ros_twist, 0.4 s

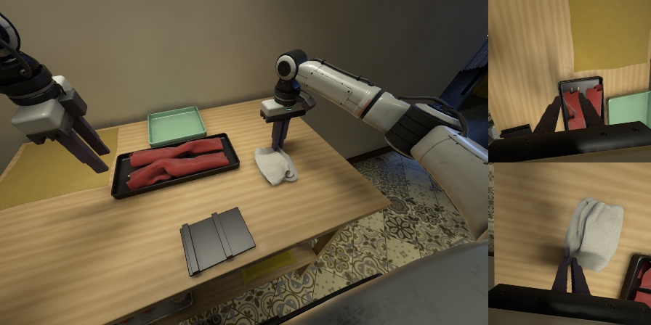R 569 -303 14, 0 1 -100, -2 100 1, 9. L 553 180 128, 10 -5 -99, 99 2 10, 45. Base. Head -20 46. Camera 145 -27 435, 66 -24 -72, -34 -94 0

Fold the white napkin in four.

right_twist: {linear: {x: 0.000, y: -0.006, z: -0.002}, angular: {x: 0.00, y: 0.00, z: -0.02}}
right_gripper: {position: 0.006}
left_twist: {linear: {x: 0.000, y: 0.000, z: 0.000}, angular: {x: 0.00, y: 0.00, z: 0.00}}
left_gripper: {position: 0.045}
cmd_vel: {linear: {x: 0.000, y: 0.000}, angular: {z: 0.000}}
head: {pan: 0.00, tilt: 0.00}
